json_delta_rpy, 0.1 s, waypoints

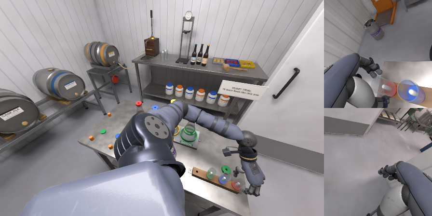R 499 -239 341, 0 0 -100, 100 0 0, 96, tips 15 -12 123, 21 106 124, 4 106 125, -13 107 122, -28 104 102. L 469 132 100, 0 0 -100, 0 100 0, 46, tips 15 -17 124, 24 -78 126, 6 -79 125, -10 -40 66, -21 -39 59. Head 75 41. Camera 73 82 693, 20 73 -66, 96 -27 0

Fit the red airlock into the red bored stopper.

{"right": {"position": {"x": 0.2, "y": 0.7, "z": 0.9}, "rotation": {"roll": 0.0, "pitch": 0.0, "yaw": -0.5}}, "left": {"position": {"x": -0.3, "y": 0.3, "z": -9.5}, "rotation": {"roll": 0.0, "pitch": 0.1, "yaw": 0.3}, "grip": 0.25, "thumb": {"thumb_x": 0.0, "thumb_y": -11.5, "thumb_z": 0.0}, "index": {"index_x": 0.0, "index_y": 13.2, "index_z": 0.0}, "middle": {"middle_x": 0.0, "middle_y": 12.5, "middle_z": 0.0}, "ring": {"ring_x": 0.5, "ring_y": 0.0, "ring_z": 0.4}, "little": {"little_x": 0.7, "little_y": 0.0, "little_z": -0.6}}, "head": {"pan": -0.1, "tilt": 0.0}}
